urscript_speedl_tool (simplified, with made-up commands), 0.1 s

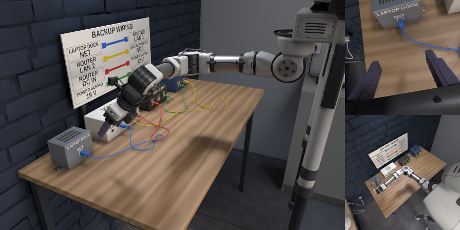R -207 418 787, -54 80 26, 44 1 90, 70. Base. Camera 597, 0 43 90, 100 1 0

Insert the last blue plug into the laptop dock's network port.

speedl(in_tool([-0.027, -0.003, -0.126, 0.00, 0.00, 0.00]), a=5)
rq_move(94)
set_base([0.000, 0.000, 0.00])
